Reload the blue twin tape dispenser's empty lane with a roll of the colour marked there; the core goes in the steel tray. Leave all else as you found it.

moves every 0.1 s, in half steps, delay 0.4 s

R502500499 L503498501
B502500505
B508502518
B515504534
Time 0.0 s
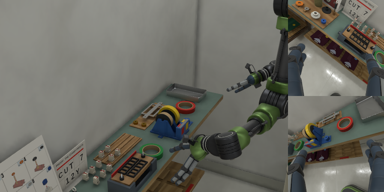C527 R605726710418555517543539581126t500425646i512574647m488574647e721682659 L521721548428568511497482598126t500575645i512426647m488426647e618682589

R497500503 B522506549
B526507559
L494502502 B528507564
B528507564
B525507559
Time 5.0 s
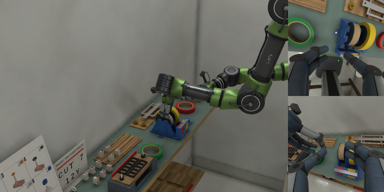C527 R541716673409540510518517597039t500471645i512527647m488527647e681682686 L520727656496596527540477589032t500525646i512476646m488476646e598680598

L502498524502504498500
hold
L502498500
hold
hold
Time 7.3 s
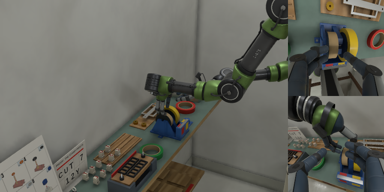C527 R535716670408537513519514597039t500471645i512527647m488527647e675683686 L518736677509595528549471582032t500525646i512476646m488476646e581674609

hold
hold
hold
Lt500494500i500505500m500505500
hold
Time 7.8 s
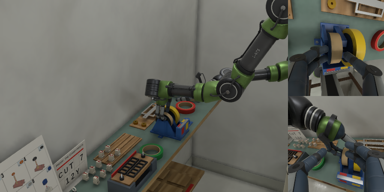C527 R535716670408537513519514597039t500471645i512527647m488527647e675683686 L518741677509595529549471582032t500525646i512476646m488476646e580674609

Lt500494500
Lt500499500i500501500m500501500
Lt500494498i500504499m500504499
Lt500488495i500508497m500508497
Lt500483493i500513496m500513496
hold
L504496500i500513496m500513496
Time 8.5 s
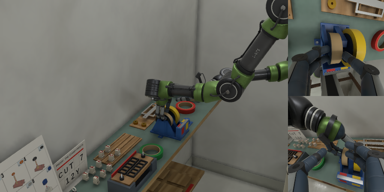C527 R535716670408537513519514597039t500471645i512527647m488527647e675683686 L518741677509595528549471582025t500521646i512479647m488479647e580673609

L504488500
L504474500
L502458500
L502440500
L502426500498500502500
L502412500496500504500
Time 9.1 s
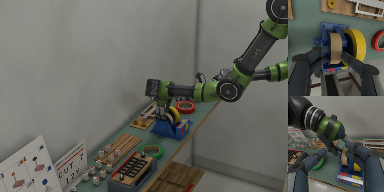C527 R535716670408537513519514597039t500471645i512527647m488527647e675683686 L518741677509596528549471583021t500518645i512480646m488480646e581674609

L504402502492500505500
L504406502490500505500
L504422502490500505500
L502446500
L502470500
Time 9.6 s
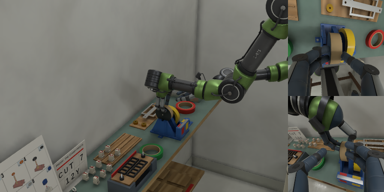C527 R535716670408537513519514597039t500471645i512527647m488527647e675683686 L518729677507596528549472583021t500518645i512480646m488480646e583675608

hold
hold
hold
hold
R496502502
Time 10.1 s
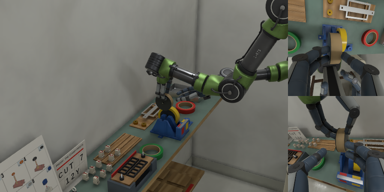C527 R535716670408537513519514597039t500471645i512527647m488527647e675683686 L518715677505597523549478584021t500518645i512480646m488480646e583674609

R486508507
R471514512502500500500
R459520519 Lt500487495
R457522521502500500500
R461520521
R473514516
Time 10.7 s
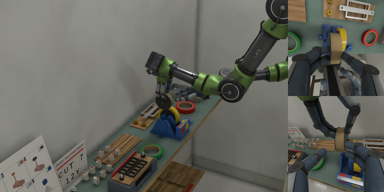C527 R534717670408537513519513597039t500471645i512527647m488527647e674683686 L518715677505597522550478584021t500518645i512480646m488480646e583674609

R485508511
hold
hold
hold
hold
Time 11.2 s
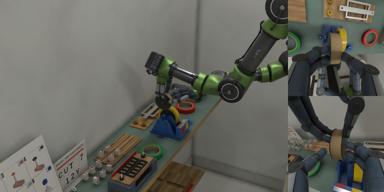C527 R526721674408537513519512597039t500471645i512527647m488527647e665682685 L518715677505597522550478584021t500518645i512480646m488480646e583674609

Rt500505500i500495500m500495500
hold
R502498500t500505500i500495500m500495500
Rt500505500i500495500m500495500
R502498500t500505500i500495500m500495500
Rt500502500i500495500m500495500
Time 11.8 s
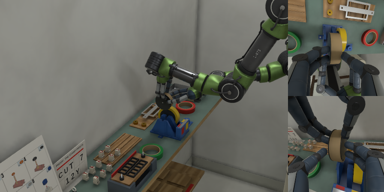C527 R525721674408537513519512597037t500472645i512527647m488527647e664682685 L518715677505597522550478584021t500518645i512480646m488480646e583674609

Rt500503499i500497499m500497499
Rt500510496i500493497m500493497
Rt500516494i500489496m500489496
Rt500516494i500488496m500488496
Ri500488496m500488496 Lt500487496i500514495m500513495
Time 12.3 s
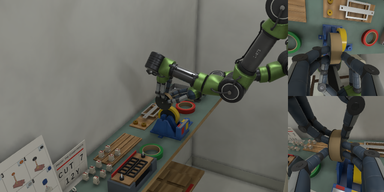C527 R525721675408537513519512597026t500478646i512521647m488521647e664682685 L518715677505597522550478584021t500518645i512480646m488480646e583674609

hold
hold
Ri500487496
hold
hold
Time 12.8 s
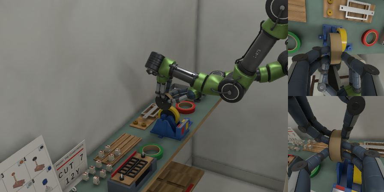C527 R525721675408537513519512597023t500480645i512520646m488520646e664682685 L518715677505597522549478584021t500519645i512480646m488481646e583674609

R504498498
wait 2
Lt500493498i500507498m500506498
Lt500501500i500501500m500501500
Lt500501500i500499500m500499500
Lt500503500i500498500m500497500
Lt500503500i500497500m500496500
Lt500509500i500492500m500492500
Li500492500m500494500
Li500495500
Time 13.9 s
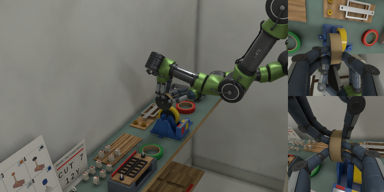C527 R525721674408537513519512597023t500480645i512520646m488520646e664682685 L518715677505597522549478584023t500520645i512479647m488480646e583674609

Li500499500
Lm500499500
L502494500
L502488500
R508498497502500500500 L502484500
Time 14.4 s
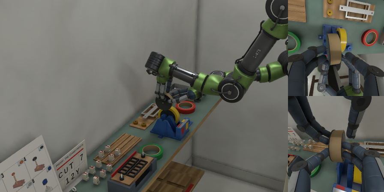C527 R525721674408537513519512597023t500481644i512520647m488520646e664682685 L518715677505597522550478584041t500530645i512470647m488472646e583674609

R520496493 L504480500
R533498492510500499500 L504476500502500500500
R544500495520498497500 L504466498
R549502507529496492500 L502458498504500498500
R549506519539494489500 L502454498504500498500
R546508527543494487500t500513496m500487496 L502456500506500498500
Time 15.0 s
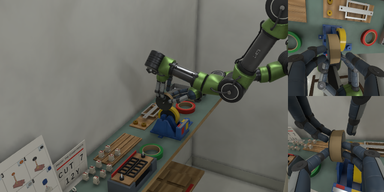C527 R526721674408537513519512597023t500481644i512520647m488520646e665682685 L518713677505597522550478584042t500530645i512471647m488471646e582674610

R542510531547494487500 L502464500504500498500
R542510533549496486500 L502472500504502498500
R542510533549496486500 L502476500504502498500
R542510533549494486500 L502480500504500498500
R542510533549494486500
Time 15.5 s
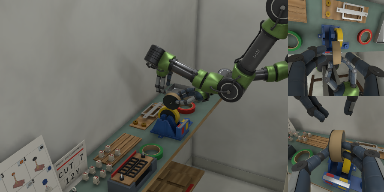C527 R535722676409538518516491598023t500481644i512520647m488520646e673683686 L518705677506597525549476584042t500530645i512471647m488471646e581674610

R542510533549494486500
R542512531549494484500
R538516529549494486500
R534524528549494486500
R528534524549494486500
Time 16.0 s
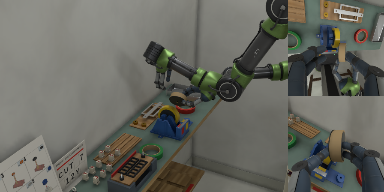C527 R543724683412538528509457590023t500480644i512520647m488520646e679682686 L518701677507596527549473583042t500530645i512471647m488471646e580673610

R522542521549494486500
R519548517549494486500
R517552517549494486500
R517552515549494486500
R517552517549494486500
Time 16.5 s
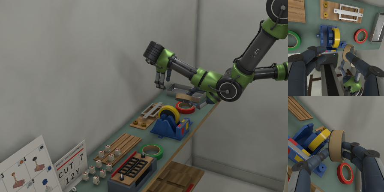C527 R550728689413535535501430572023t500480644i512520647m488520647e684682686 L518700677508596527549472583042t500530645i512471647m488471646e580673610

R517554515547496487500
R517556515545496487500
R513558511539496489500
R509562507531496490500
R506558504524496492500
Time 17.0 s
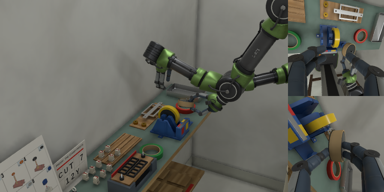C527 R553739693414528543491409540023t500480644i512520647m488520647e681682687 L518700677507596527549472583042t500530645i512471647m488471646e580673610

R504546502516498495500
R504532500
hold
hold
hold
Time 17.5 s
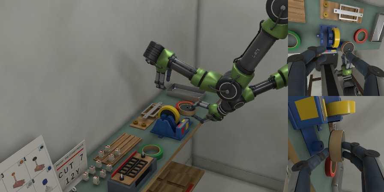C527 R555750696415522547484403516022t500480644i512520646m488520647e676683686 L518700677507596527549472583042t500530645i512471647m488471646e580673610

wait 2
R502500500500500498500
R502504500500500496500
R502506500498500494500t500512496i500486495m500487495
R502508498
R502510498498500496500
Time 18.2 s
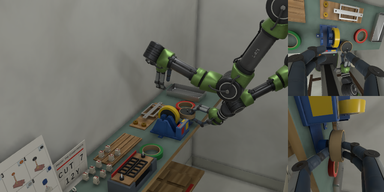C527 R555755696415521548482402511022t500480644i512520646m488520647e673683685 L518700677508596527549472583042t500530645i512471647m488471646e580673610

R502512498
R500512500
R500510500
R502508500
R502508500
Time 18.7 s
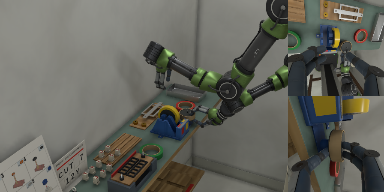C527 R555756696416524548479403512022t500480644i512520646m488520646e672683685 L518700677508596527549472583042t500530645i512471647m488471646e580673610

hold
hold
hold
hold
Rt500506499i500493498m500493498
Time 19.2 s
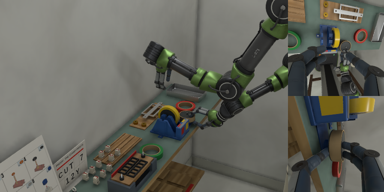C527 R555759696416525548478403512022t500480644i512520646m488520646e671683685 L518700677508596527549472583042t500530645i512471647m488471646e580673610

Rt500499500i500499500m500499500
Rt500499500i500502500m500502500
Rt500498500i500503500m500503500
Rt500497500i500503500m500503500
hold
Ri500502500m500502500
